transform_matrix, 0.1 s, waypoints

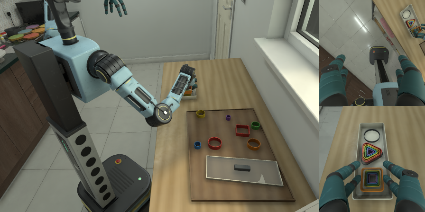R 549 -243 64, 50 41 -77, 63 -77 0, 49, tips 19 -33 132, 19 32 131, -19 33 131, -19 -32 131. L 437 168 477, 0 0 -100, 0 -100 0, 112, tips 19 66 131, 19 -66 131, -19 -66 131, -19 66 131. Base. Camera -335 -932 775, 54 59 -60, 68 -73 -10
right matrix: 0.593 0.632 0.499 0.549 0.484 -0.775 0.407 -0.243 0.644 0.000 -0.765 0.064; gripper: 0.049; thumb: 0.019 -0.033 0.132; index: 0.019 0.032 0.131; middle: -0.019 0.033 0.131; ring: -0.019 -0.032 0.131
left matrix: 1.000 0.001 -0.002 0.437 0.001 -1.000 0.001 0.168 -0.002 -0.001 -1.000 0.477; gripper: 0.112; thumb: 0.019 0.066 0.131; index: 0.019 -0.066 0.131; middle: -0.019 -0.066 0.131; ring: -0.019 0.066 0.131
base: 0.000 0.000 0.000

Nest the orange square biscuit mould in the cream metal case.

right matrix: 0.592 0.632 0.500 0.551 0.483 -0.775 0.407 -0.242 0.645 0.000 -0.765 0.060; thumb: 0.019 -0.032 0.132; middle: -0.019 0.028 0.131; ring: -0.019 -0.028 0.130
left matrix: 1.000 0.001 -0.001 0.437 0.001 -1.000 0.000 0.167 -0.001 0.000 -1.000 0.477
